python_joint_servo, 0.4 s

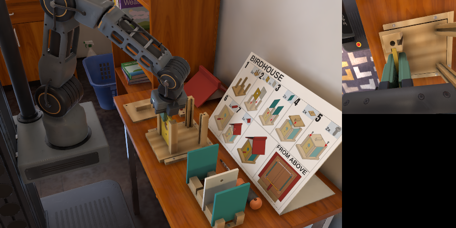R joints 39 8 117 18 68 43, 374 -173 119, 0 34 -94, 100 -2 0, 5. Torso joints 356. Base. Camera 82 -906 678, 32 75 -58, 92 -39 0
arm.servo_j([0.683, 0.145, 2.043, 0.306, 1.179, 0.750])
arm.gripper.move(0.005)
torso.move(0.356)
base.move(0.000, 0.000, 0.000)

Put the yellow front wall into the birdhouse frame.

arm.servo_j([0.682, 0.145, 2.044, 0.306, 1.178, 0.751])
arm.gripper.move(0.026)
